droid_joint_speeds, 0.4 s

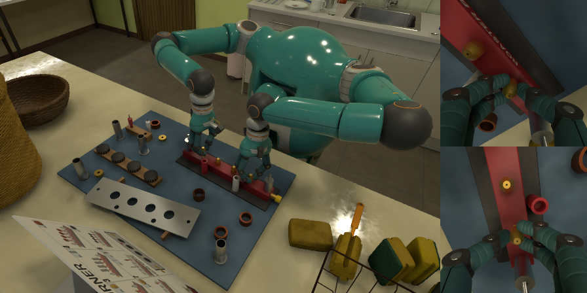R joints 98 41 -70 102 -87 90 -104, 428 -21 79, 1 4 -100, 99 11 2, 6, tips 0 -11 145, 12 12 146, -12 12 146. L joints 107 64 -89 124 -85 79 -127, 386 154 65, 7 7 -100, -87 49 -2, 6, tips 0 11 145, 12 -12 146, -12 -12 146. Torso joints 469. Base. Camera 833 493 683, -50 -54 -67, -75 66 2

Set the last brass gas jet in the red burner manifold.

[-0.03, -0.01, -0.02, 0.01, -0.04, -0.03, 0.00, 1.00, 0.000, -0.002, 0.002, 0.000, -0.003, -0.002, 0.000, 0.000, 0.000, 0.00, 0.00, 0.00, 0.00, 0.00, 0.00, 0.00, 1.00, 0.000, 0.000, 0.000, 0.000, 0.000, 0.000, 0.000, 0.000, 0.000, 0.000, 0.000, 0.000, 0.000]
